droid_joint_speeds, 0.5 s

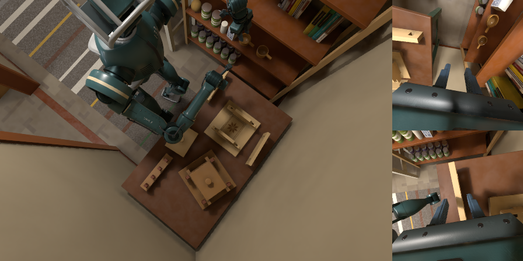R joints 65 8 -73 95 -113 84 -3, 411 104 105, 5 35 -94, 99 -13 0, 44. L joints 60 71 -45 123 -107 99 32, 429 334 217, 33 9 -94, 18 97 15, 34. Torso joints 405. Base. Camera 474 -306 1152, -5 12 -99, 90 44 0

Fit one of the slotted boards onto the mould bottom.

[-0.12, -0.09, -0.12, -0.21, -0.13, -0.19, -0.07, 0.60, 0.00, 0.00, 0.00, 0.00, 0.00, 0.00, 0.00, 0.69, 0.000, 0.000, 0.000, 0.000]
